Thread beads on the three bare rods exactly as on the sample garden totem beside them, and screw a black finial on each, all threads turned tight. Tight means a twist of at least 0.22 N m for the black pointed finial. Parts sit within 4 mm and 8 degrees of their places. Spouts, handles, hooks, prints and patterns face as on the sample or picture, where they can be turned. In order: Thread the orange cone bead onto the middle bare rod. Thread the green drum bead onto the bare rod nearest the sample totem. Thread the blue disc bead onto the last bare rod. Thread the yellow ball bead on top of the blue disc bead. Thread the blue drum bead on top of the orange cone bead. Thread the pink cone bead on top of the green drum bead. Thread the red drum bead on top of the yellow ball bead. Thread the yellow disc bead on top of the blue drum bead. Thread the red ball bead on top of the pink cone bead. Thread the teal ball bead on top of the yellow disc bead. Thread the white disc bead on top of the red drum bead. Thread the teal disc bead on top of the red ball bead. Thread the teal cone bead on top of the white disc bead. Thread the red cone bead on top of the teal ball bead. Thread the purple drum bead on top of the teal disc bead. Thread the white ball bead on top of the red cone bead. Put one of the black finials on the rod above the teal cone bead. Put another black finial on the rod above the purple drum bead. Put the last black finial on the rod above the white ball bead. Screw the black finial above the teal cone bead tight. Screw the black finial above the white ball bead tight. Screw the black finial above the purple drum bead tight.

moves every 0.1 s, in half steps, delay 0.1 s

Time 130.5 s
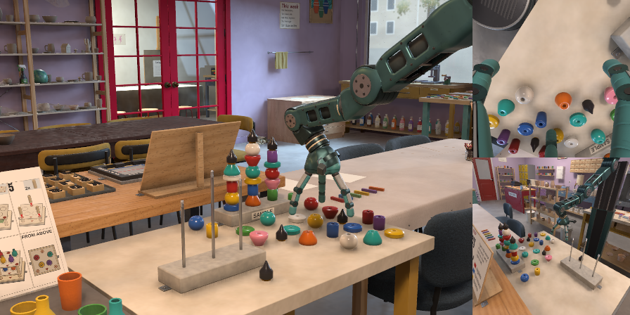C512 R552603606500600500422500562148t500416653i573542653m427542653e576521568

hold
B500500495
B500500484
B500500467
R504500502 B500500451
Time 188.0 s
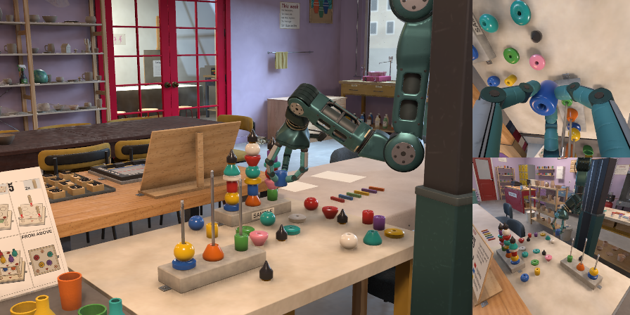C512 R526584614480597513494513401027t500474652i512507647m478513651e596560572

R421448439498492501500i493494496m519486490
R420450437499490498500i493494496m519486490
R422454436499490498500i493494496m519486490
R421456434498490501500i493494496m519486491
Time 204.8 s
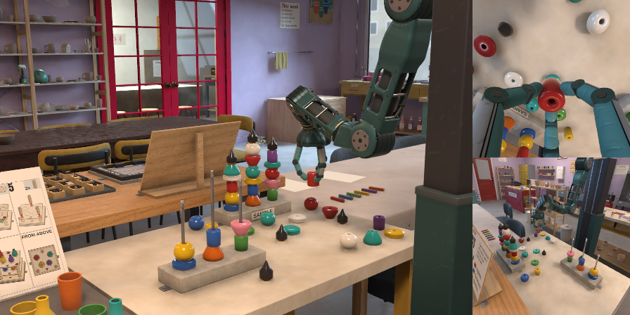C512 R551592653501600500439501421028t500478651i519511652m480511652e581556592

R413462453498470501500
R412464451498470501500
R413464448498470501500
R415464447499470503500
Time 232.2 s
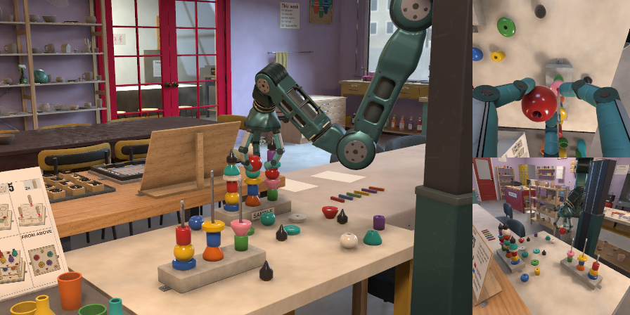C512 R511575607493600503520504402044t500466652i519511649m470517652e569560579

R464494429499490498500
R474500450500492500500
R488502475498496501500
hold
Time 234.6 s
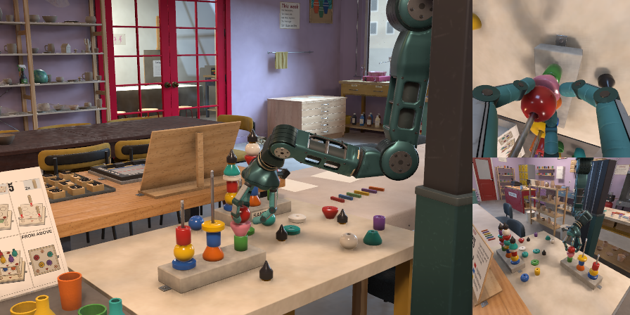C512 R504606593470595508524516404044t500466652i519511649m470517652e591565572

Rt500507498m508494497
R503500501t500502499m503498499
R506498499t500499500m499500500
R514490497t500499500i501501500m499501500
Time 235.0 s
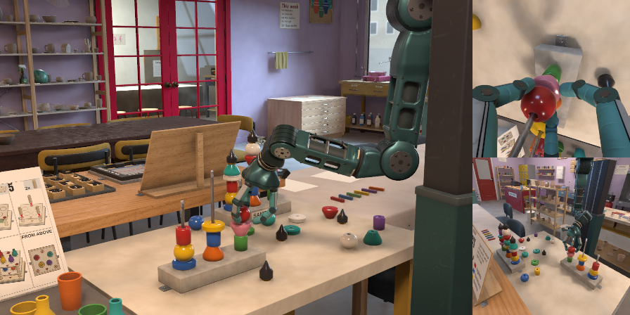C512 R504606593470595508524516404044t500465652i519511649m469518652e591565572

R525480500499502498500t500498500i502501500m499501500
R545470514499504494500t500498500i503502500m498501500
R557466534498506492500t500494500i508505501m496503500
R550478564498508492500t500490500i517510502m491505500
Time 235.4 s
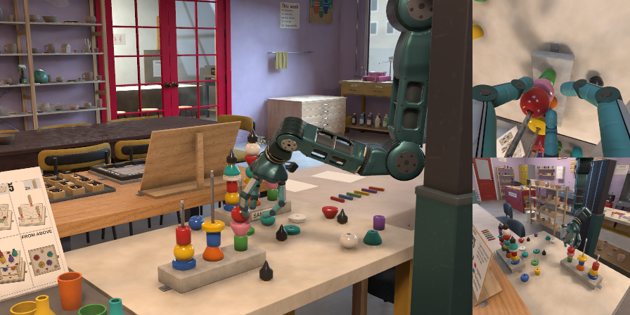C512 R511601595473596508523514404049t500463652i521512649m467519652e594565572

R537496589498508492500t500485500i521512503m487507500
R524510602498508492500t500487500i520511502m488507500
R514518605498506492500m493504500
R509522605498506492500i507504500
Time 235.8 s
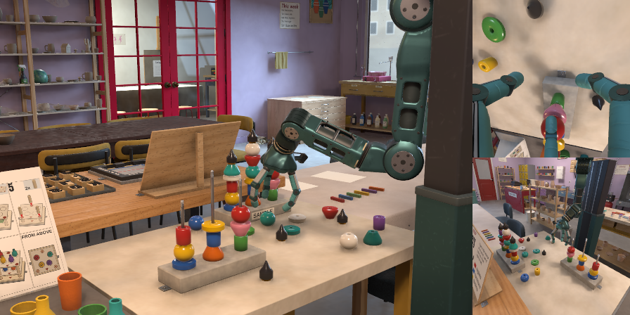C512 R519601614478597507518511402086t500448652i542524652m455526653e595565572

R508522603499506494500
R509522605499506494500
R509522605499506494500
R509522605500506493500
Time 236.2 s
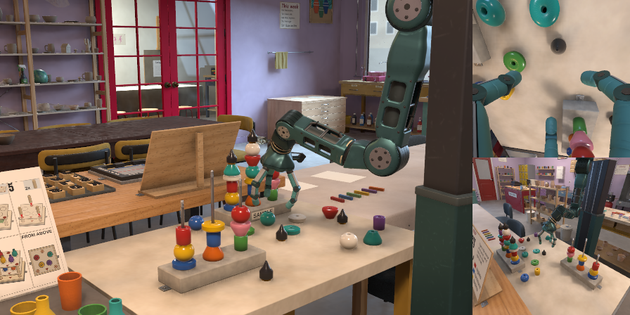C512 R521606637484599505514508401091t500446652i547527652m454527653e587564578

R509522605500506493500
R508524603499506494500
R507530602499506494500
R508540595499506494500
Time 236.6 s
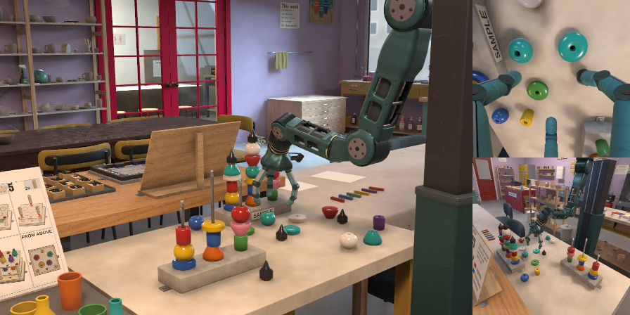C512 R523611659489599504510505401091t500446652i547527652m454527653e578561590

R507550581499506494500
R503552554500506496500
R501546527500504496500
R500528507
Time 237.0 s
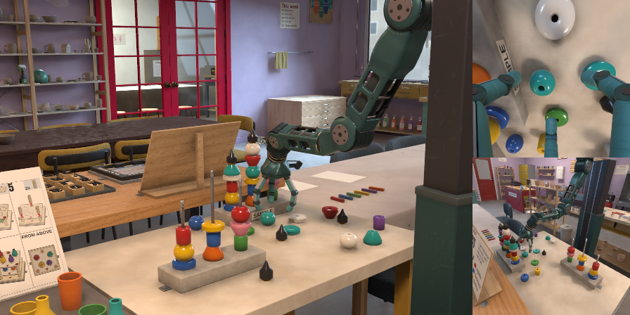C512 R524622674493600502506503400091t500446652i547527652m454527653e571554604

hold
hold
hold
R500522500t500503500i497498500m502499500
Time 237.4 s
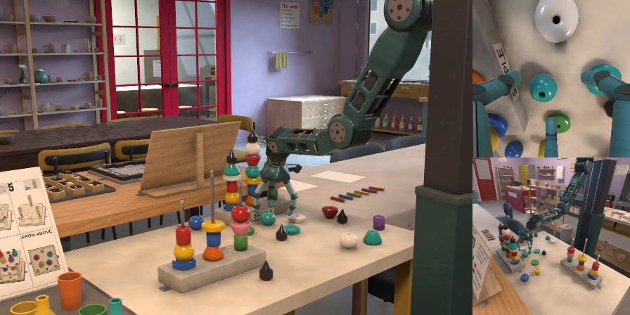C512 R524624675494600503506503400091t500446652i547527652m454527653e570553606

R502540499t500508500i492496500m507496500
R503542501t500512500i489494500m510494500
R500534500t500512500i489494500m510494500
R500522500t500512500i490494500m510494500
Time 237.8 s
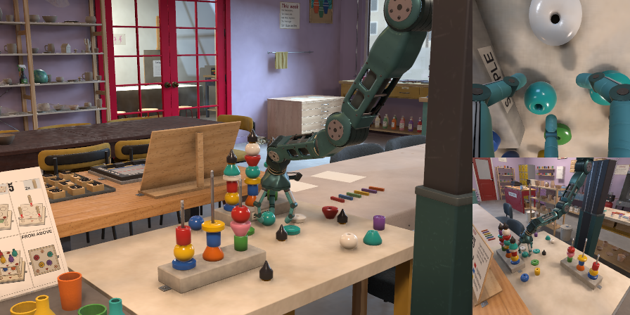C512 R524631675494600503506503400074t500455652i539522652m461523653e568552607

R500512500t500512500i490494500m511494500
Rt500503499i497498499m504498499
Rt500505498i494496498m507496497
R500498500t500507497i491495497m512493496
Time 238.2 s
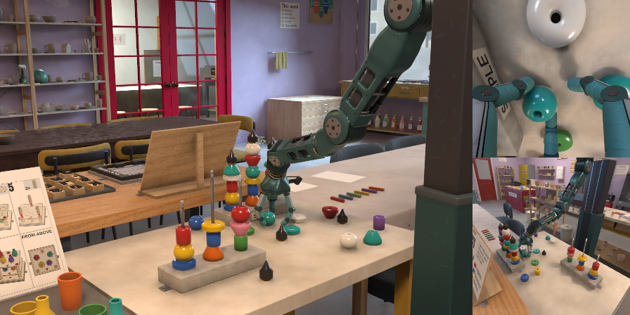C512 R524634675494600503506503400055t500464652i530517652m468519653e567550609

R499492498t500508498m511494497
R495474491500498500500t500509498i493496498m511494497
R491456480500496500500
R484438461500492500500
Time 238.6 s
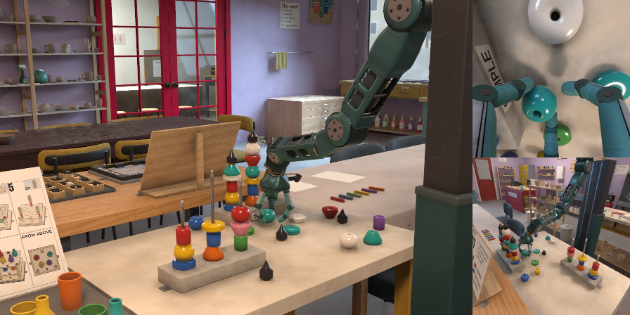C512 R524630673494600503507503400047t500464652i521512649m469518652e568552607

R477426444500490500500t500509498
R472424431500490500500
R470430423500490500500
R468436419498490501500
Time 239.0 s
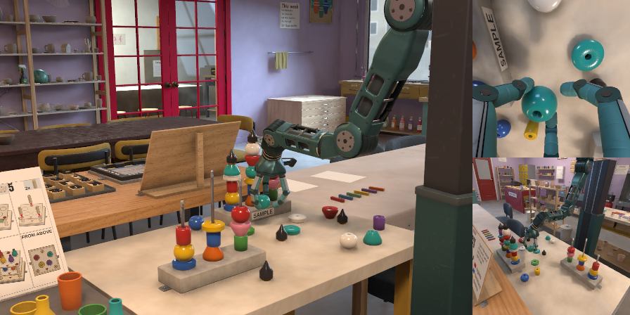C512 R519615661494600503514504401046t500465652i520511649m469518652e572557597

R468438419498492501500
R467440418499492498500
R466442416499492498500
R466442416497492499500
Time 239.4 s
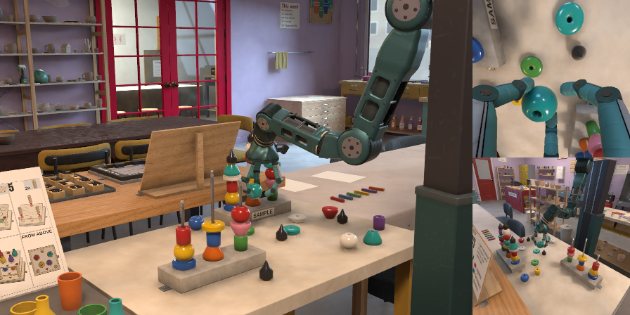C512 R512602643494600503520504402046t500465652i520511649m469518652e573559589

R466444416498492501500
R466442416500492500500
R465442414499492498500
R464442417497492499500
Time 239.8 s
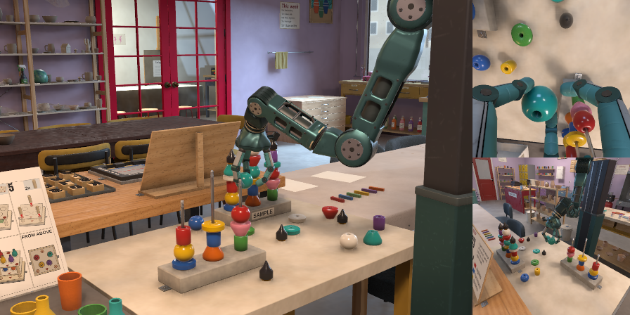C512 R505589625493600503526504404046t500465652i520511649m469518652e570559584

R464444417498492501500
R464444417500492500500
R463444415500492500500
R465446414497492499500
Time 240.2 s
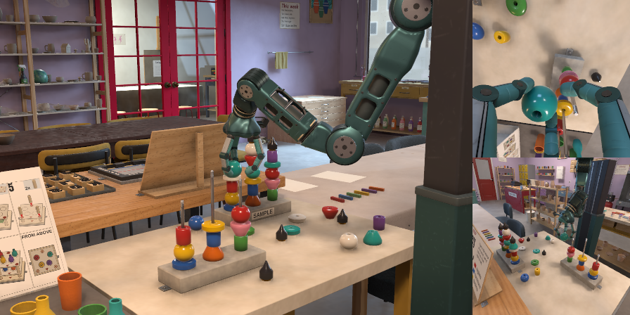C512 R497577606493600502532504405046t500465652i520511649m469518652e563557579

R465446414497492499500
R465450414500492500500
R466458416500492500500
R472478431
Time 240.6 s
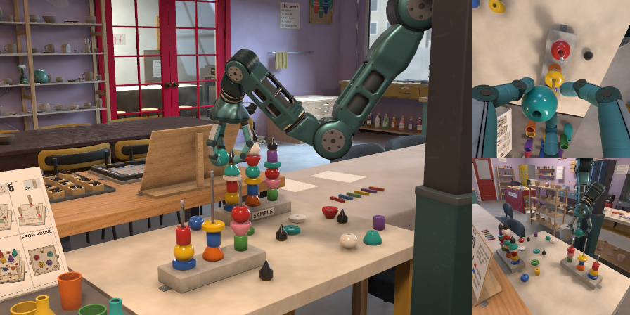C512 R490566588493600502537504407046t500465652i520511649m469518652e553552572

R480496454498496501500m510493497
R492502477m510493497
Rm510493497
R501500502m510493497
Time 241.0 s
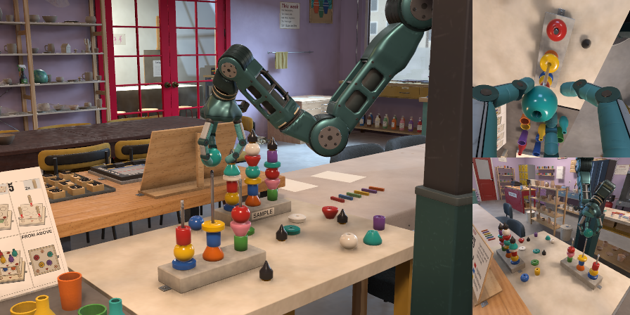C512 R487565579493600501540504408046t500465652i520511649m469518652e549550567

Rm510493497
R500502500m510493497
R498508501m510493497
R499518503m510493497
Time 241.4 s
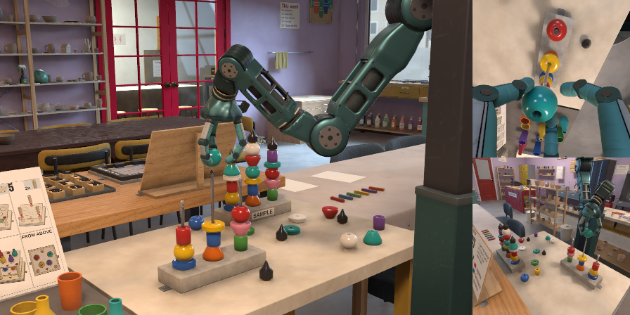C512 R486565579493600501540504408046t500465652i520511649m469518652e549550567

R501522502m510493497
R501526502m510492497
R502540499500500509500m510492497
R504560500503500517500m510492497
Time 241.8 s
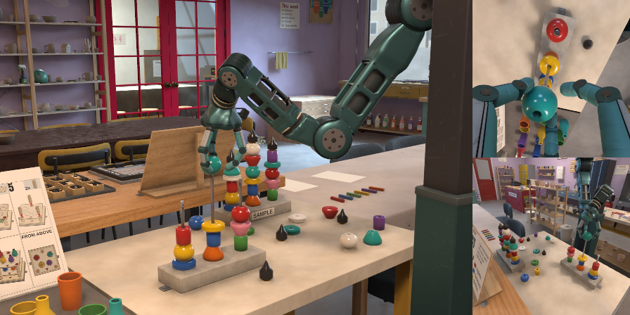C512 R486571579492600501540504408046t500465652i520511649m469518652e551551567

R504578500503500526500m510492497
R504588500503500530500m510492497
R504592500503500526500m510492497
R503588501502500520500m510492497
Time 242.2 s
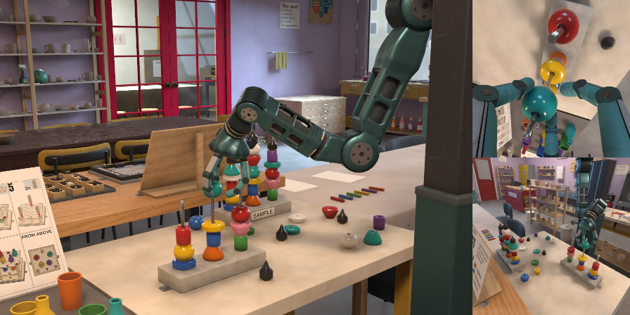C512 R487588579474597503538513409046t500465652i520511649m469518652e567559568

R500572500501500511500m510492497
R500554500m510492497
R500528500m510492497
Rm510492497
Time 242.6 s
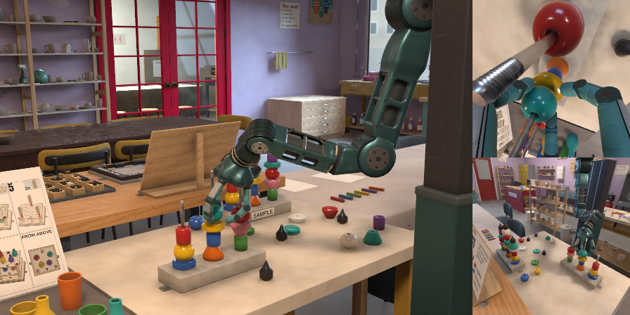C512 R487602579468595504537516409046t500465652i520511649m469518652e576562569

Rm510492497
Rm510492497
Rt500506498m508494498
Rt500502499m503498499
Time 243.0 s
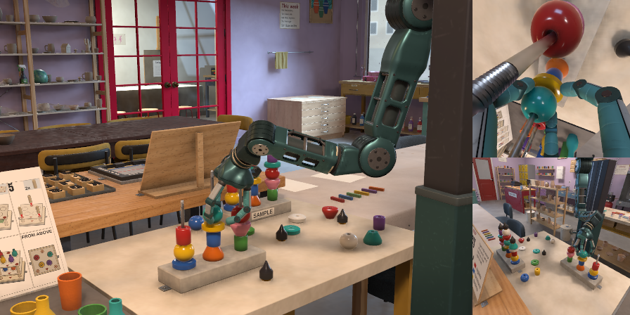C512 R487602579468595504537516409046t500465652i520511649m469518652e576562569

R504500500t500499500m499500500
R514490501500502500500t500499500i501501500m499501500
R526478506499504498500t500498500i502501500m498501500
R541462523500506496500t500498500i503502500m498501500
